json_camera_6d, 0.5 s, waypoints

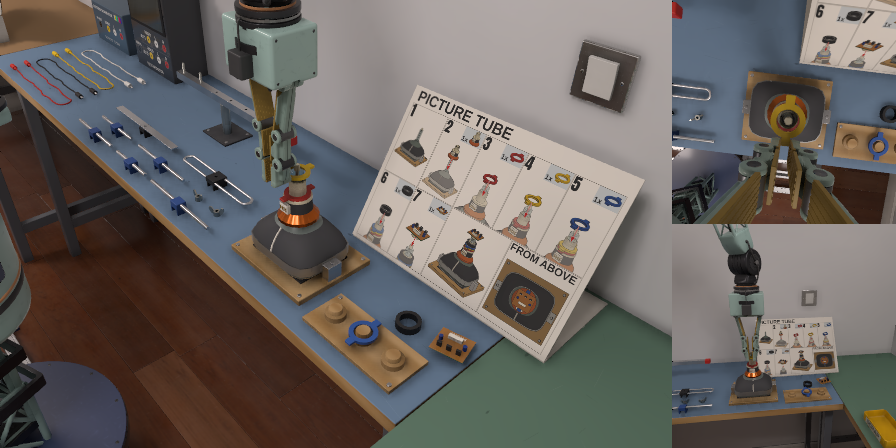R -95 -87 966, -2 80 59, 65 46 -60, 11. Base. Camera 710, 1 -80 -60
{"arm": {"position": [-0.095, -0.087, 0.966], "rotation": [0.758, -0.378, 0.532, 0.653, 0.459, -0.603], "gripper": 0.011}, "base": [0.000, 0.000, 0.000]}

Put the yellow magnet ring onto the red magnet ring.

{"arm": {"position": [-0.095, -0.061, 0.986], "rotation": [0.757, -0.382, 0.530, 0.653, 0.455, -0.605], "gripper": 0.008}, "base": [0.001, 0.000, 0.000]}
